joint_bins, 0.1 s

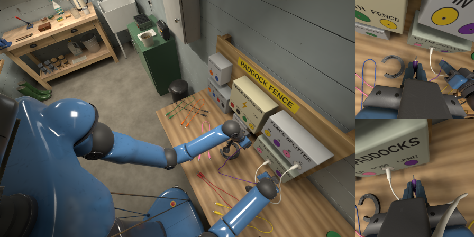R joints -12 22 69 2 -59 15, 672 -83 75, 52 15 -84, -1 -98 -18, 12. L joints -10 22 93 5 -87 13, 645 100 196, 44 -16 -88, -1 -98 18, 11. Torso joints 803. Base. Camera 277 -117 1024, 12 55 -83, 89 -42 -15

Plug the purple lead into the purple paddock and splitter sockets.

129 134 119 129 131 127 0 128 128 129 128 128 128 0 128 128 128 128
